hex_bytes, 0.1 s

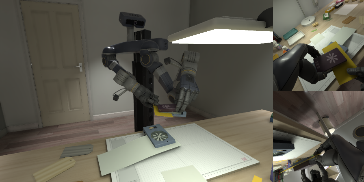R 93 197 600, 64 15 -76, 44 74 51, 0, tips 13 43 124, 21 50 126, 6 45 63, -10 43 56, -22 42 51. L 165 181 539, -29 96 1, 9 1 100, 49, tips 18 -16 124, 23 -80 125, 6 -79 125, -10 -43 56, -22 -42 51. Camera 1024, -1 20 98, 100 3 0

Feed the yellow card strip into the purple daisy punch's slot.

7EB80E814800800800FF8800800800800800800800800800800800800800800800800800800800800800A58800800800800800800800800800800800800800800800
